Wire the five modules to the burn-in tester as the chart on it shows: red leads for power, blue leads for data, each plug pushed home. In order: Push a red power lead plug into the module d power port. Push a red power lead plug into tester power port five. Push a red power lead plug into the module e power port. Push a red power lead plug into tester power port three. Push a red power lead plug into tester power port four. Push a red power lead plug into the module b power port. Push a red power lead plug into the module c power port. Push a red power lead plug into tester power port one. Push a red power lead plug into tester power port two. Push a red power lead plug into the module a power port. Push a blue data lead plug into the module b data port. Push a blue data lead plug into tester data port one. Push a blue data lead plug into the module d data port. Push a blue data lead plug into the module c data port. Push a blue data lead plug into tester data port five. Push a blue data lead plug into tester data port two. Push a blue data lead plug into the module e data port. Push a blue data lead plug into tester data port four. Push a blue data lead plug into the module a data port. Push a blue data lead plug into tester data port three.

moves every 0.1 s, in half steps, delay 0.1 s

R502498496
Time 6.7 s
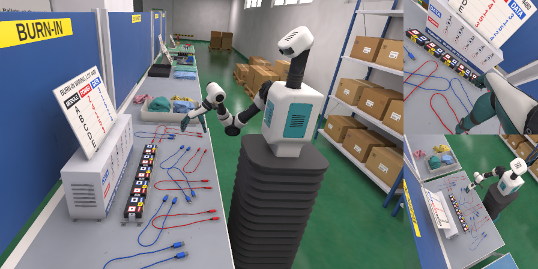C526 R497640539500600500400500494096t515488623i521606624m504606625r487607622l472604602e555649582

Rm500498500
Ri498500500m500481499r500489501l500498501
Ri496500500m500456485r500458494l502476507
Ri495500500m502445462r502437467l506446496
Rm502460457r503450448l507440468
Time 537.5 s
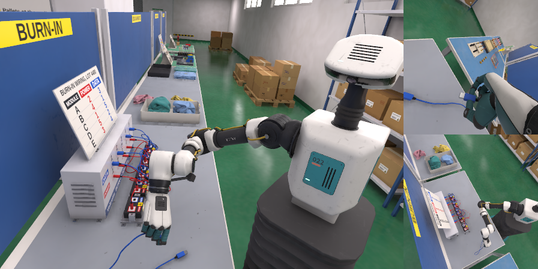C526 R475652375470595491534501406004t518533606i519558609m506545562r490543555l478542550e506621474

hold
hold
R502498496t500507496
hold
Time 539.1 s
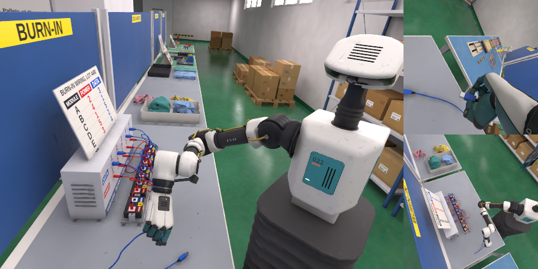C526 R474652376467594490533502406004t518533606i519558609m506545562r490543555l478542550e507623474

B486482483
B482478478
B479474475
B476471472
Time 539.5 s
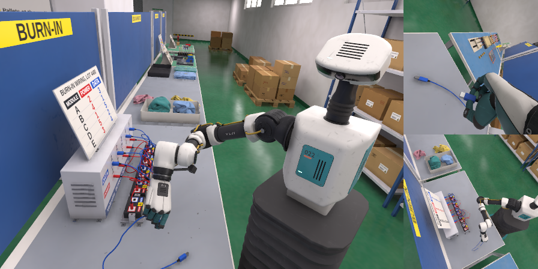C526 R471652396467594492527502404004t518533606i519558609m506545562r490543555l478542550e510623494

B474469470
B473467469
B474467469
B474468469
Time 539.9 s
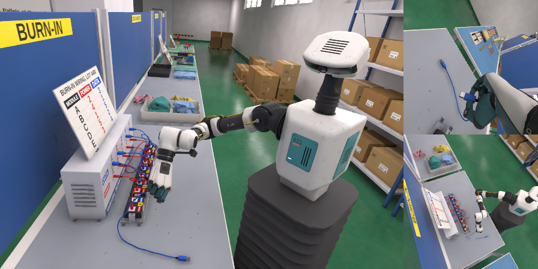C526 R469652422466594495519502402004t518533606i519558609m506545562r490543555l478542550e514623512

R502496496 B476471471
B477473473
B481476477
B484480481
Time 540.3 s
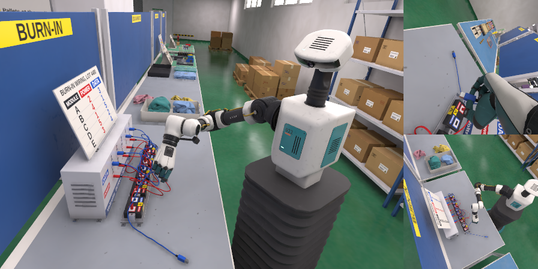C526 R469651452466594498510501401004t518533606i519558609m506545562r490543555l478542550e523623540

B488485486
B492490491
B497495495
hold
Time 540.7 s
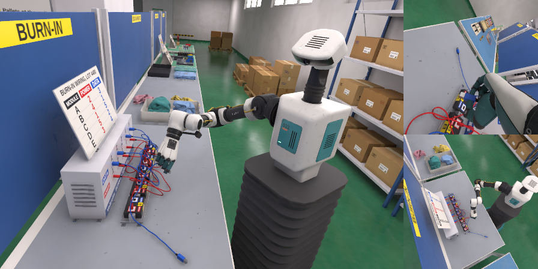C526 R469651462466594499507501400004t518533606i519558609m506545562r490543555l478542550e526624548

hold
hold
hold
hold
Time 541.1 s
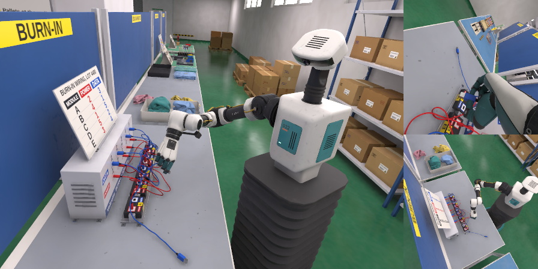C526 R469651461466594499507502400004t518533606i519558609m506545562r490543555l478542550e526623548

hold
hold
hold
hold
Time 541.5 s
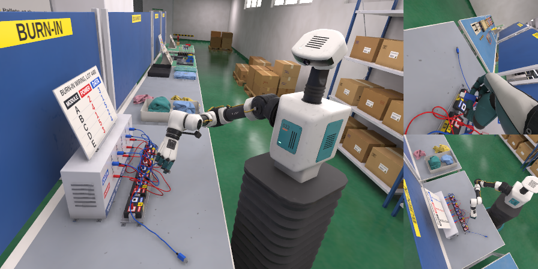C526 R469652461466594499507501400004t518533606i519558609m506545562r490543555l478542550e526623548

hold
hold
hold
hold
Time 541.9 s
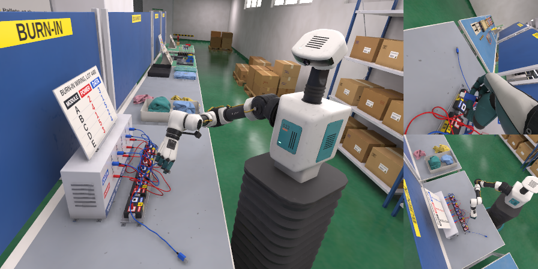C526 R469652461466594499507501400004t518533606i519558609m506545562r490543555l478542550e526623548

hold
hold
R496496495499500506500
R490494492499500515500
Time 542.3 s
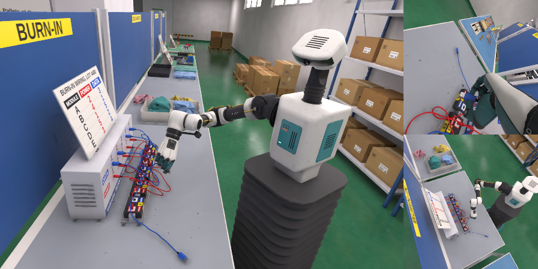C526 R469651461465594499507501400004t518533606i519558609m506545562r490543555l478542550e526623548

R479492488498500524500
R464488483498500533500
R446486477499500540500
R435486473497502544500i501490493
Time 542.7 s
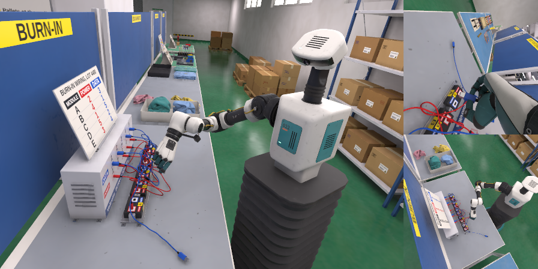C526 R463650459450586497507501400004t518533606i519558609m506545562r490543555l478542550e528629545

R428488470497502546500t501510495i502488492
R425492470497502546500t501511494i503486491
R425500470497500546500t501513493i503485490
R429512472496500545500t501515492i503484489
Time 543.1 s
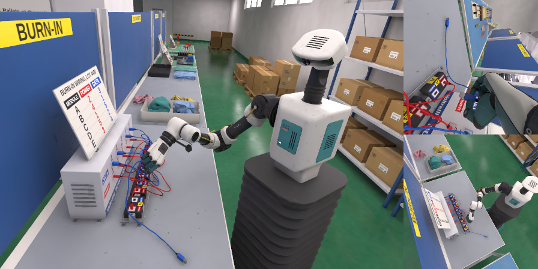C526 R448648454426568496506501400004t518533606i519558608m506545562r490543555l478542550e533647527

R444538478498500538500t501517491i504482488
R462562486499502527500
R483576493
R496578498
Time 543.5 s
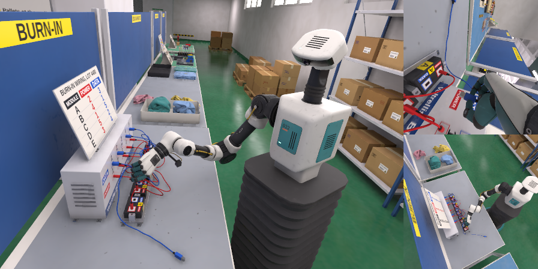C526 R436658450413549495505500400004t518533607i518558608m506545562r490543555l478542550e540657513

R502570501t500513494i503486491
R503560499t500508496i502490494
R503548499t500507496i502491494
R503538499t500509495i502490495
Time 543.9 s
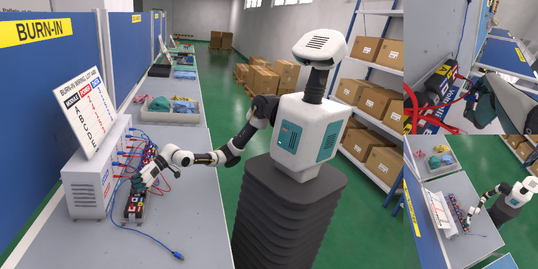C526 R436670450413549495505500400004t518533607i518558608m506545562r490543555l478542550e545659512

R501526498t500509496
R501516498
Rt501511495i502489494
Rt501513493i502487492
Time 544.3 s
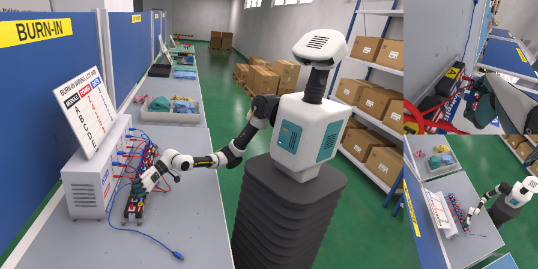C526 R437675450413549495505500400004t518533607i519558609m506545562r490543555l478542550e546660511

Rt501514492i502485491
Rt502516491i502484490
Rt501518490i501483489
Ri503482488
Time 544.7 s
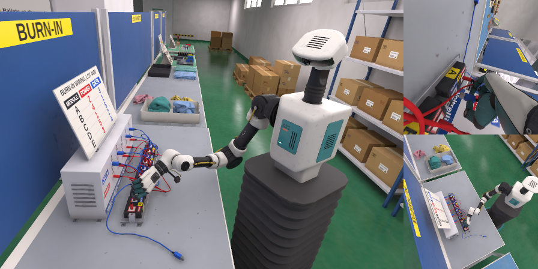C526 R437675450413549495505500400004t518533607i519558609m506545562r490543555l478542550e546660511

Rt501515492i503485491
Rt501510495i502489494
Rt501509495i502490494
hold
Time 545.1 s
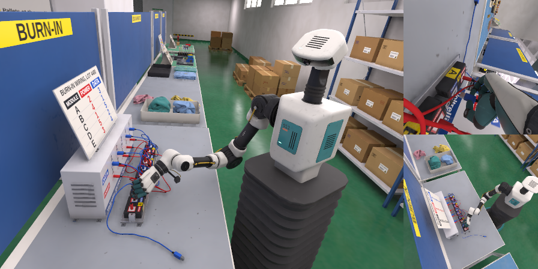C526 R437675450413549495505500400004t518533607i518558609m506545562r490543555l478542550e546660511

hold
hold
hold
R502504501500490504500
R504512502502482508500
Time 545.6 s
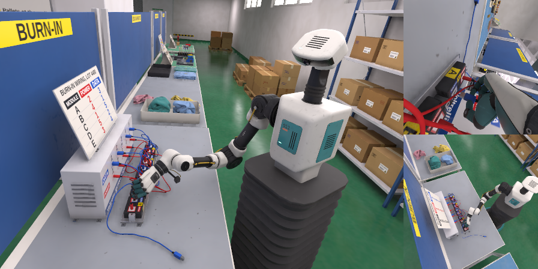C526 R437675450413549495506500400004t518533607i518558609m506545562r490543555l478542550e546660511

R503514504
R503510499t500510495i502489494
R502508496500498500500t501512494i503487493
R502508496t501514493i503486492
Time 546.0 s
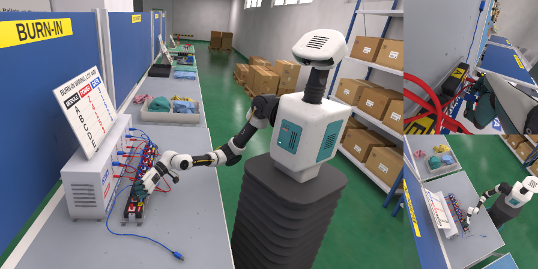C526 R437677450412546489513501401004t518533607i518558609m506545562r490543555l478542550e545658515

R501508498t502516492i502484490
R500506500t501511494i498489493
R501504498t502509495i501490494
Rt503511494i503488493
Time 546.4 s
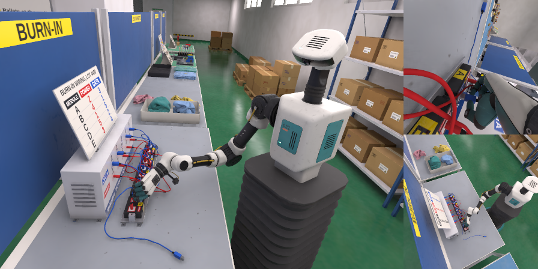C526 R437679450412546488514501401004t516533607i518558609m506545562r490543555l478542550e545659515

Rt503513493i503486491
Rt503515492i503484490
Rt503516491i501483489
Rt504518490i503481487
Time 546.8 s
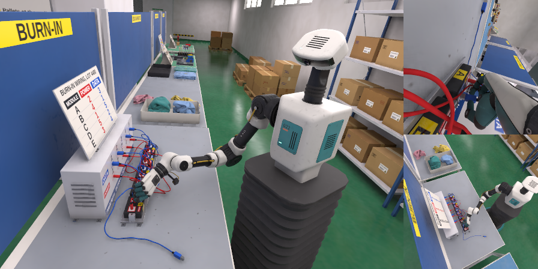C526 R437679450412546488514501401004t515533606i518558609m506545562r490543555l478542550e545659514

hold
hold
hold
R500496500
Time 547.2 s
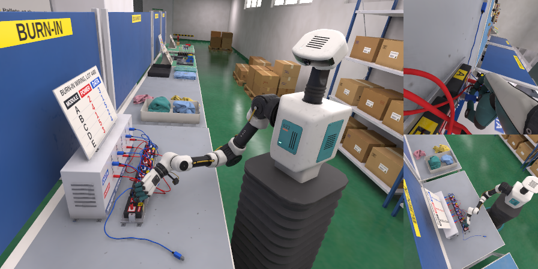C526 R437679450412546488514501401003t516533606i519558610m506545562r490543555l478542550e545659514

R500490500
R500484500
R501482498t503515492i503484490
R502486496t502510495i502489493
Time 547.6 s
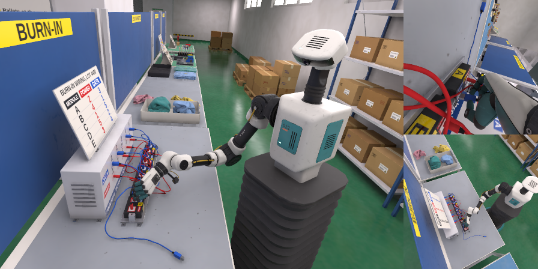C526 R437677451412546488514501401004t516533607i518558610m506545562r490543555l478542550e545658515

Ri502489494
hold
hold
hold
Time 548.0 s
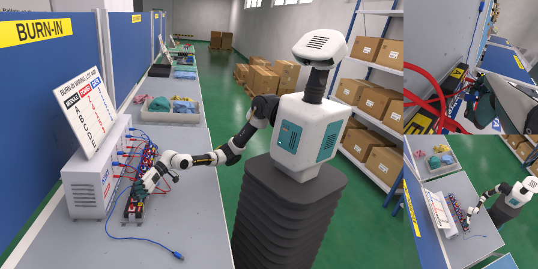C526 R437676450412546488514501401004t517533607i519558610m506545562r490543555l478542550e545658515

hold
hold
R503496499495502497500
R503496499487502495500
R504496500483502493500
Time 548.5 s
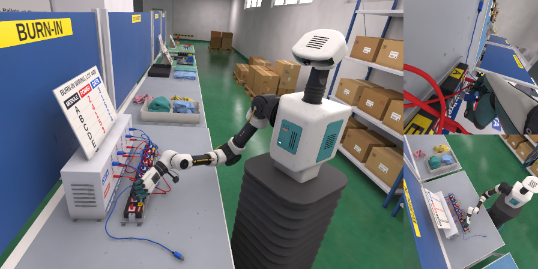C526 R437676450413547488513499401004t517533607i519558610m506545562r490543555l478542550e545658515

R504498500485502494500
R503496499490502497500
hold
hold
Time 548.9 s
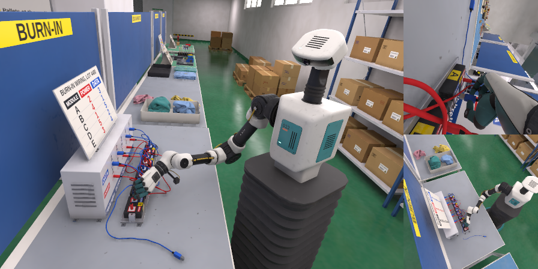C526 R437676450414549484512490401004t517533607i519558610m506545562r490543555l478542550e545657518

R503498499
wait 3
R501502498
R501506498501500498500
R501508498
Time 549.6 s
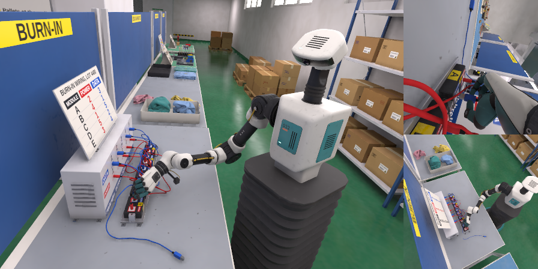C526 R437677451414549484512490401004t517533607i519558610m506545562r490543555l478542550e545657518

R501506498
R501506498
R501506498502500501500
R501504498
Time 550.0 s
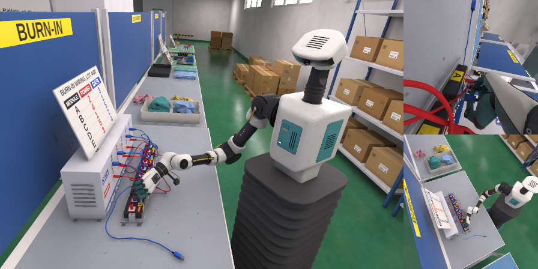C526 R437679450414549484512490401004t517533607i519558610m506545562r490543555l478542550e545657517

hold
Rt502511494i502488492
Rt502513493i502486491
Rt503515492i503484490
